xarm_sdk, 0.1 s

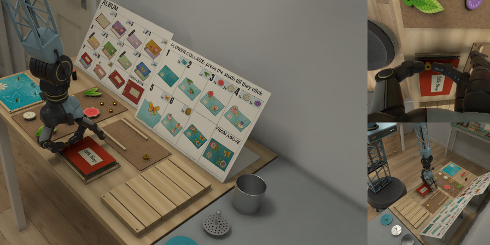R 696 48 855, 9 -1 -100, 98 -18 9, 13, tips 0 -21 158, 30 103 172, 0 16 160, -30 103 172. Base. Camera 110 -757 1666, 67 45 -59, 61 -79 10
arm.set_servo_cartesian([695.7, 48.0, 854.7, 174.9, -0.1, 79.6])
arm.set_gripper_position(73)
arm.move_thumb(0.0, -20.7, 157.7)
arm.move_index(30.3, 102.6, 172.3)
arm.move_middle(0.0, 15.7, 160.1)
arm.move_ring(-30.3, 103.3, 171.7)
base.move(0.0, 0.0, 0.0)

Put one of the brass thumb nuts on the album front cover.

arm.set_servo_cartesian([695.9, 49.2, 853.9, 175.2, 0.3, 80.0])
arm.set_gripper_position(0)
arm.move_thumb(0.0, -17.9, 156.7)
arm.move_index(30.3, 102.7, 172.3)
arm.move_middle(0.0, 11.7, 158.2)
arm.move_ring(-30.3, 103.3, 171.6)
base.move(0.1, 0.0, 0.0)
